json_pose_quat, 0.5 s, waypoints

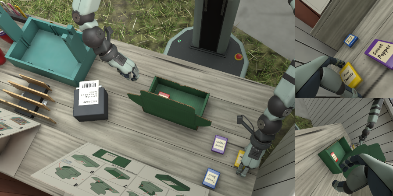R 502 -179 148, 15 -1 -99, 5 100 0, 35, tips 13 15 104, 20 63 105, 5 62 105, -8 34 55. L 632 300 19, 0 -1 -100, -100 5 0, 81, tips 12 8 104, 20 -87 105, 5 -87 105, -8 -34 55. Base. Camera 880 149 1111, -30 -22 -93, -36 93 -10
{"right": {"position": [0.502, -0.179, 0.148], "rotation": [0.077, 0.026, 0.997, -0.004], "gripper": 0.035, "thumb": [0.013, 0.015, 0.104], "index": [0.020, 0.063, 0.105], "middle": [0.005, 0.062, 0.105], "ring": [-0.008, 0.034, 0.055]}, "left": {"position": [0.632, 0.300, 0.019], "rotation": [0.001, 0.690, -0.724, 0.002], "gripper": 0.081, "thumb": [0.012, 0.008, 0.104], "index": [0.020, -0.087, 0.105], "middle": [0.005, -0.087, 0.105], "ring": [-0.008, -0.034, 0.055]}, "base": [0.000, 0.000, 0.000]}

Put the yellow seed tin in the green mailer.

{"right": {"rotation": [0.074, 0.023, 0.997, -0.006], "index": [0.019, 0.062, 0.105], "ring": [-0.008, 0.034, 0.054]}, "left": {"rotation": [-0.002, 0.691, -0.723, 0.005], "gripper": 0.071, "thumb": [0.012, 0.001, 0.104], "index": [0.020, -0.081, 0.105], "middle": [0.005, -0.081, 0.105]}, "base": [-0.001, 0.000, 0.000]}
